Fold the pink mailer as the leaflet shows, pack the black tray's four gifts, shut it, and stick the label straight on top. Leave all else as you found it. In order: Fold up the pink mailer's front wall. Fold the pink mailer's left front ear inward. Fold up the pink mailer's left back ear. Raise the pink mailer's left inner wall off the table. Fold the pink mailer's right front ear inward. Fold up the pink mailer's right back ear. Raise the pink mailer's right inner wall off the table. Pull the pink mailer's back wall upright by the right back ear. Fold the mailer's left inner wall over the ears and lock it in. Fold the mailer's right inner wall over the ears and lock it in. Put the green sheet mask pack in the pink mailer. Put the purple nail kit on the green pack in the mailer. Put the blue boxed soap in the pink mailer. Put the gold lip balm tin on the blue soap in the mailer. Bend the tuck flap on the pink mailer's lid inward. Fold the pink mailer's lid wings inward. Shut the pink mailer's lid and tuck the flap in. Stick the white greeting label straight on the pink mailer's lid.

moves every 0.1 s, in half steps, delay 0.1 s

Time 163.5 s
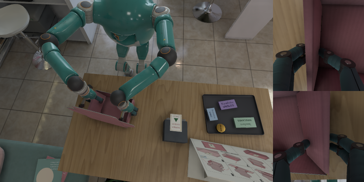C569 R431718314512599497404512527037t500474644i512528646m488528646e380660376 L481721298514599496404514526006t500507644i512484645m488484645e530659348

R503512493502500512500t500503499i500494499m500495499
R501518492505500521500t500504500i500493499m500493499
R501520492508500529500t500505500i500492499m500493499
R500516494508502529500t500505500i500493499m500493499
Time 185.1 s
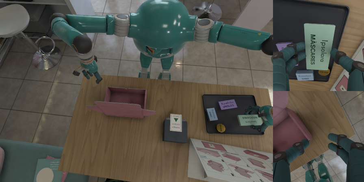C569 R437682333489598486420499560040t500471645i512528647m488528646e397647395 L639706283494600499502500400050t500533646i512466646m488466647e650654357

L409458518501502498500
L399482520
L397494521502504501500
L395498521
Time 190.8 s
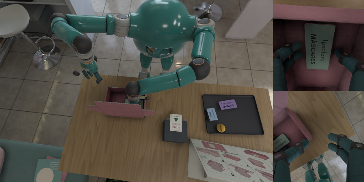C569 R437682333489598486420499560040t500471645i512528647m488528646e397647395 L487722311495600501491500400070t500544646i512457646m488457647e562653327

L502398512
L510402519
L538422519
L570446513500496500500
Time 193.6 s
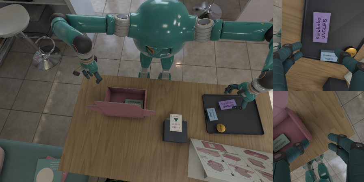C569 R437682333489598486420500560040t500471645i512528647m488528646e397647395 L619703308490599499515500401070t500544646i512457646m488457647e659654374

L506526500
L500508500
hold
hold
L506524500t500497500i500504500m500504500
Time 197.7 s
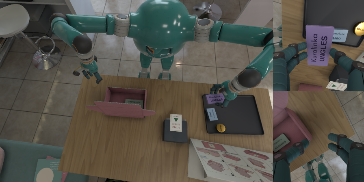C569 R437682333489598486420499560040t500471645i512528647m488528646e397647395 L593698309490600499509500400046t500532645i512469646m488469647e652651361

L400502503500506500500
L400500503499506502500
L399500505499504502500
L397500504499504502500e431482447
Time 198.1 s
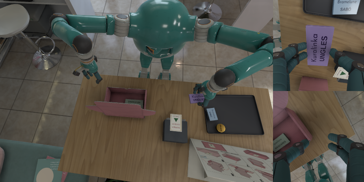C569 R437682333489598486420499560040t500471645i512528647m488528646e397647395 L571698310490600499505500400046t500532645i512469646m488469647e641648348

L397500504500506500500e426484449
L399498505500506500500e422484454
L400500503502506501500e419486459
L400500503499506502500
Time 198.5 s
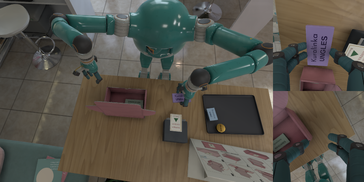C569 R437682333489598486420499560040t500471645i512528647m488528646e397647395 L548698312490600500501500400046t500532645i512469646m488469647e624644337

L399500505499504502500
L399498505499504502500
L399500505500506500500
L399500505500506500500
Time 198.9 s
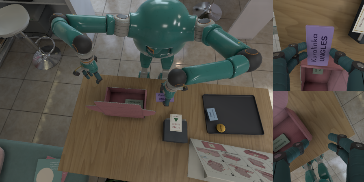C569 R437682333489598486420499560040t500471645i512528647m488528646e397647395 L526698313490599501498500400046t500532645i512469646m488469647e605643330

L397500504499504502500
L400500503499504502500
L400500503499506502500
L402500504e402498513
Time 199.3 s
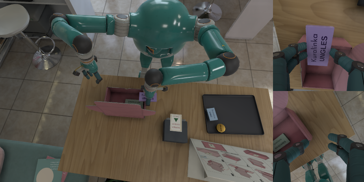C569 R437682333489598486420499560040t500471645i512528647m488528646e397647395 L504698313490599501494501400046t500532645i512469646m488469647e583643327

L421500503497504501500e419498515
L447498503
L476498501
L494500500
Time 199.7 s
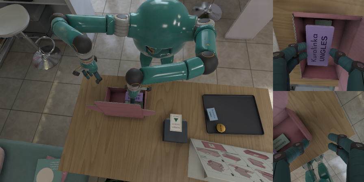C569 R437682333489598486420499560040t500471645i512528647m488528646e397647395 L486698314490599501491500400046t500532645i512469646m488469647e565644330

hold
hold
L499534491
L498568482
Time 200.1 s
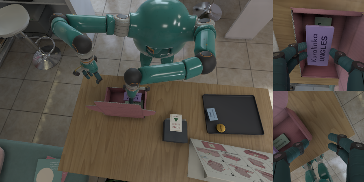C569 R437682333489598486420500560040t500471645i512528647m488528646e397647395 L485698314489599500491499400046t500532645i512469646m488469647e564644330

L500584485
L499582491
L500566496
L501544498
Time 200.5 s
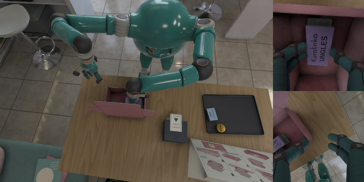C569 R437682333489598486420499560040t500471645i512528647m488528646e397647395 L485716311490599501491500400046t500532645i512469646m488469647e564652327

L500520500
hold
L500500500
hold
Lt500493499i500505499m500506499
Lt500498500i500502500m500502500
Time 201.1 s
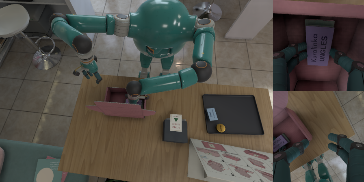C569 R437682333489598486420500560040t500471645i512528647m488528646e397647395 L485720311489599501491500400046t500532645i512469646m488469647e564656326

Lt500501500i500499500m500499500
Lt500502500i500498500m500498500
Lt500503500i500496500m500496500
Lt500504500i500495500m500495500
Lt500511500i500488500m500489500
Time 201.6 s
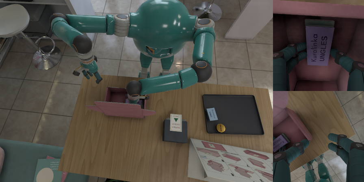C569 R437682333489598486420499560040t500471645i512528647m488528646e397647395 L485720311489599501491500400050t500534646i512467647m488467647e564656326

Lt500519500i500482500m500482500
hold
hold
hold
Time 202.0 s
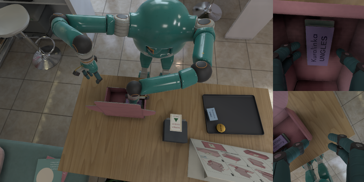C569 R437682333489598486420499560040t500471645i512528647m488528646e397647395 L485720311489599501491500400082t500550646i512451647m488451647e564656326

hold
hold
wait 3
L499492502
L500456504
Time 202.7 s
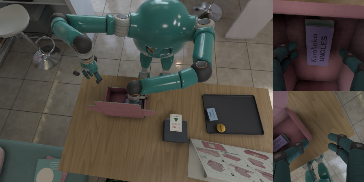C569 R437682333489598486420499560040t500471645i512528647m488528646e397647395 L485720311489599501491500400089t500554646i512448647m488448647e564655326

L502416507
L507400514
L520406519
L554434511502498501500
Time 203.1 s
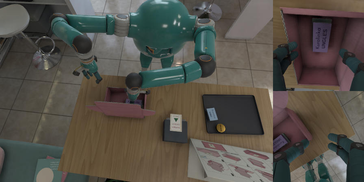C569 R437682333489598486420500560040t500471645i512528647m488528646e397647395 L486703313489599500491499400089t500554646i512448647m488448647e565648328

L585462497501496503500
L600484486501494503500
L602496482501494503500e602496498
L602502482501494503500e600500503
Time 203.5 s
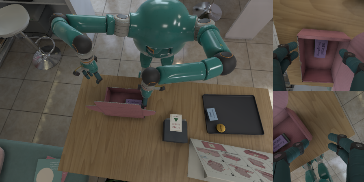C569 R437682333489598486420500560040t500471645i512528647m488528646e397647395 L505695312487599500494499400089t500554646i512448647m488448647e582642327

L602502480501494503500e598504509
L602500480501496503500e595504516
L602502480501496503500
L602502480501494503500
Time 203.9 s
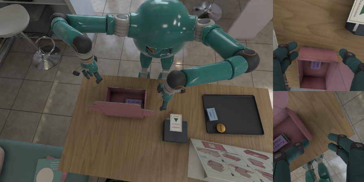C569 R437682333489598486420500560040t500471645i512528647m488528646e397647395 L527695308485599500498500400089t500554646i512448647m488448647e605643330

L602500480499494502500
L601500480499494502500
L601502480501494503500
L602502480501494503500
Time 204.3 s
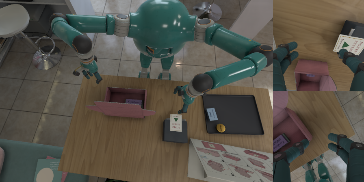C569 R437682333489598486420500560040t500471645i512528647m488528646e397647395 L550695304482598499503499400089t500554646i512448647m488448647e624646336

L602502480501494503500e566512546
L602502480499496502500e557508546
L601500480499496502500e552510547
L601502480501494503500e547512544
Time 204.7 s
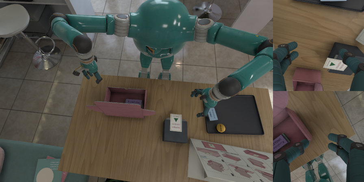C569 R437682333489598486420500560040t500471645i512528647m488528646e397647396 L572696299480598498506500400089t500554646i512448647m488448647e639649346

L601510480501494503500
L594528481499494502500
L581542485499496502500
L551548490
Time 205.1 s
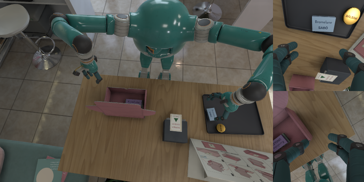C569 R437682333489598486420500560040t500471645i512528647m488528646e397647396 L593700295478597498511500401089t500554646i512448647m488448647e649653356

L523544496500498500500
L505526498
hold
hold
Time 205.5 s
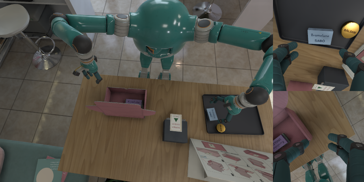C569 R437682333489598486420499560040t500471645i512528647m488528646e397647396 L598707294477597498512500401089t500554646i512448647m488448647e652655359

hold
L500524500t500496500i500501500m500501500
L503550499t500492500i500504500m500503500
L505560498t500497500i500501500m500501500
L504556500t500496500i500503500m500502500
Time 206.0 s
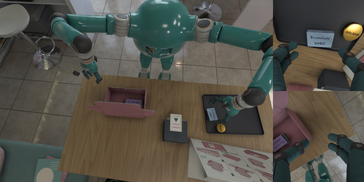C569 R437682333489598486420500560040t500471645i512528647m488528646e397647396 L599713294478597498512500401085t500551646i512449647m488448647e652656358

L502544501t500494500i500505500m500505500
L500530500t500492500i500506500m500506500
L500514500t500504500i500500501m500499500
Li500498500m500498500
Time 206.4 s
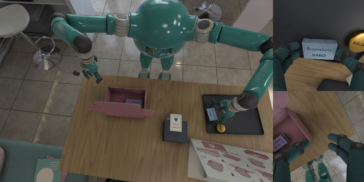C569 R437682333489598486420499560040t500471645i512528647m488528646e397647395 L599722294477597498512500401074t500544646i512453646m488453647e652659358

Lt500506500i500497500
L500502500i500497500
Li500497500
Li500497500
Lt500494500i500505500m500505500
Lt500495500i500505500
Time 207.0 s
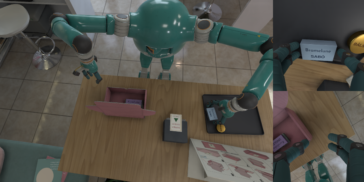C569 R437682333489598486420499560040t500471645i512528647m488528646e397647395 L599723294478597498512500401081t500550646i512452647m488451647e652659358

hold
Li500505500m500505500
Lt500499500i500505500m500505500
Lt500499500i500505500m500505500
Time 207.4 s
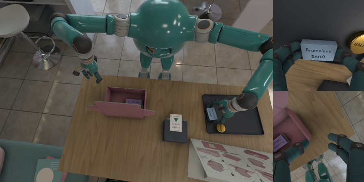C569 R437682333489598486420500560040t500471645i512528647m488528646e397647396 L599723294478597498512501401072t500545646i512455646m488457647e652659358

Lt500496500i500505500m500505500
Li500505501m500505500
Lt500501500i500505501m500499500
Lm500499500
Li500505500
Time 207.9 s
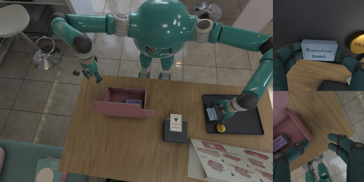C569 R437682333489598486420500560040t500471645i512528647m488528646e397647395 L599723294478597498512501401068t500544646i512458647m488459647e652659358

hold
Li500505500
Li500505500
hold
Lt500497500i500502500m500502500
Lt500493499i500504499m500505499
Lt500490499i500507499m500507499
hold
Lt500491499i500510499m500508499
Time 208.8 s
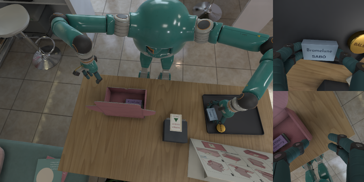C569 R437682333489598486420500560040t500471645i512528647m488528646e397647395 L599723294478597498512501401066t500543645i512460646m488460646e652659358

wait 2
L500490500
L500472500
L496444500e497482503
L490418503e493476502
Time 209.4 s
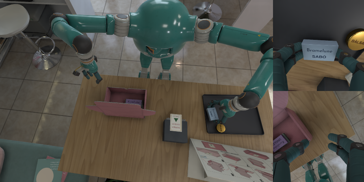C569 R437682333489598486420499560040t500471645i512528647m488528646e397647395 L599719294478597498512500401066t500544645i512461646m488461646e652658358

L474408507501502498500
L452418513500506496500
L430440519500508496500
L414464526501508496500
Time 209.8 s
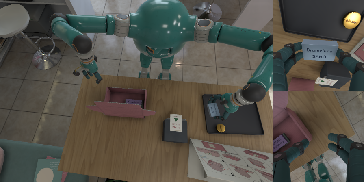C569 R437682333489598486420499560040t500471645i512528647m488528646e397648395 L591700296479598497509499400066t500544645i512461646m488461646e650653357

L405482529501508496500
L402492530500508496500e456480459
L400496529500508496500
L400496529500508496500
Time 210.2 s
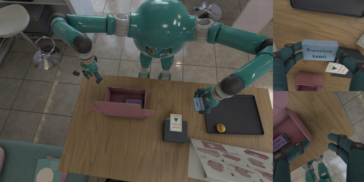C569 R437682333489598486420499560040t500471645i512528647m488528646e397647395 L571697303483598499503499400065t500544645i512461646m488461646e642650349

L402498530500510496500
L402496530501510496500
L402496530501508496500e423478461
L401496527500508496500
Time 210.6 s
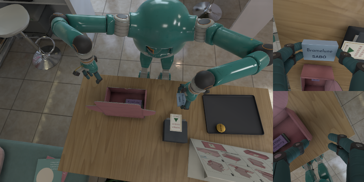C569 R437682333489598486420499560040t500471645i512528647m488528646e397647395 L549696309486599501496500400065t500544645i512461646m488461646e628647338

L401498523499506497500
L400500518500506500500
L400500514
L399500511501502503500
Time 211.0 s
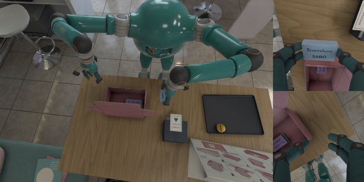C569 R437682333489598486420499560040t500471645i512528647m488528646e397647395 L527696314488599501491500400065t500544645i512461646m488461646e609643331

L398502507500502504500e412492489
L400504503500500506500e412496493
L398502502500500506500
L399502501500500506500
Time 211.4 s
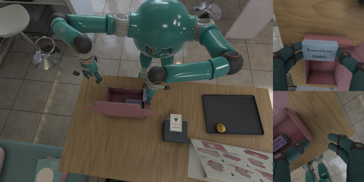C569 R437682333489598486420499560040t500471645i512528647m488528646e397647395 L504696316486599502491500400065t500544645i512461646m488461646e589642328

L399502501500500506500
L398504502500500506500
L398504502499500508500
L399502501499500508500
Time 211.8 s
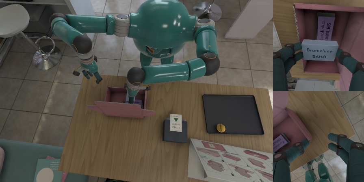C569 R437682333489598486420499560040t500471645i512528647m488528646e397647395 L482697316482598502491501400065t500544645i512461646m488461646e568645329

L411502501500500506500
L435502502
L461500502
L485500500499500502500
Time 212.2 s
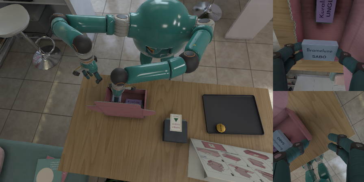C569 R437682333489598486420499560040t500471645i512528647m488528646e397647395 L464698316479598502491500400065t500544645i512461646m488461646e550649334

hold
L503500499499500502500
hold
hold
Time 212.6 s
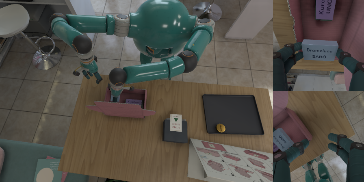C569 R437682333489598486420499560040t500471645i512528647m488528646e397647395 L464698316478597502490500400065t500544645i512461646m488461646e548649335

L499526491
L498554484
L500568485
L500568489
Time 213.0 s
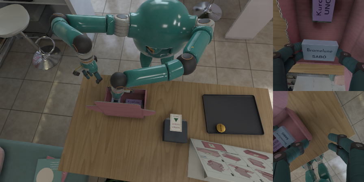C569 R437682333489598486420499560040t500471645i512528647m488528646e397647395 L463705314478597502490500400065t500544645i512461646m488461646e548652334

L500568496
L500564500
L500550500
L501534498
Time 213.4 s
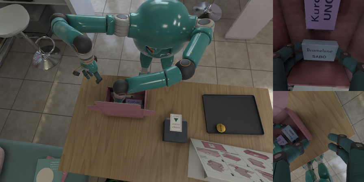C569 R437682333489598486420500560040t500471645i512528647m488528646e397647395 L463720313478597502490500400065t500544645i512461646m488461646e548660331

L502518501
hold
L500500500
hold
Lt500492500i500506500m500505500
Lt500497500i500502500m500502500
Lt500501500i500499500m500499500
Lt500502500i500498500m500498500
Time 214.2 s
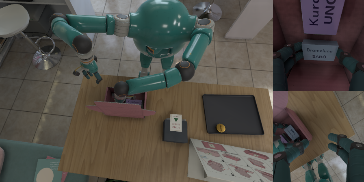C569 R437682333489598486420499560040t500471645i512528647m488528646e397647395 L463723313478597502490500400066t500545645i512461646m488461646e549662331

Lt500503500i500496500m500496500
Lt500504500i500495500m500495500
Lt500505500i500491500m500493500
Lt500501500i500491500
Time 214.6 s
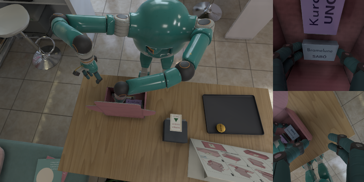C569 R437682333489598486420499560040t500471645i512528647m488528646e397647395 L463723313478597502490500400074t500548645i512458646m488457646e549662331

Li500492500
Li500496500
Li500501500
hold
L500492500i500503500
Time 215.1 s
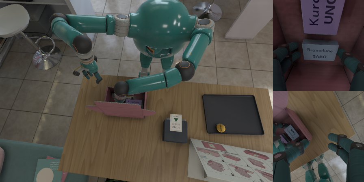C569 R437682333489598486420499560040t500471645i512528647m488528646e397647395 L463723313478597502490500400080t500549645i512450646m488453646e549662331

L499456502
L500416504
L504398512
L510400519
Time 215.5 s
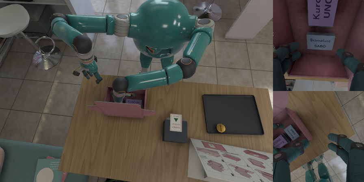C569 R437682333489598486420499560040t500471645i512528647m488528646e397647395 L463711314477597502491500400079t500549645i512452646m488453646e549657332

L540422518501500498500
L572448514500500496500e570452487
L595472505500500494500
L603488500500500494500
